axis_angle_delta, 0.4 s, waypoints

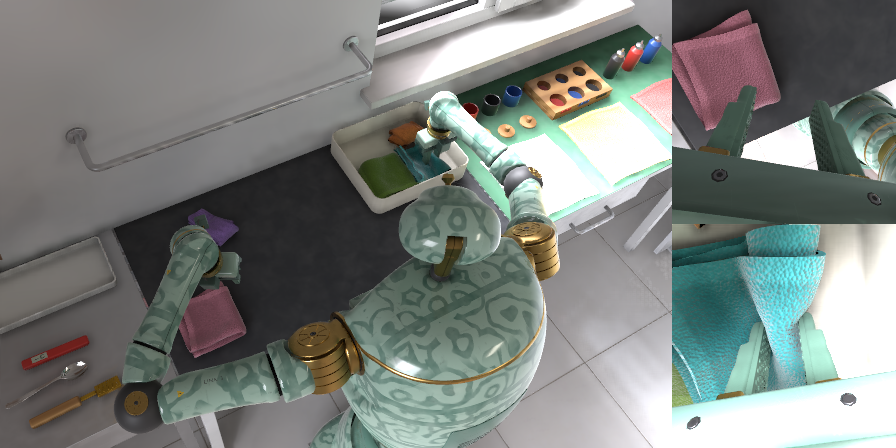R 575 -405 36, 2 -3 -100, -1 -100 3, 24. L 391 302 207, 14 -27 -95, -54 -83 15, 45. Base. Camera -288 493 1451, 46 -32 -83, -49 -87 6

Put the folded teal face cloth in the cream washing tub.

right position: -0.1 -0.8 -0.1; rotation: -0.48 0.86 0.16 0.3; gripper: 3.1
left position: 0.0 0.0 0.0
base: 0.0 0.0 0.0
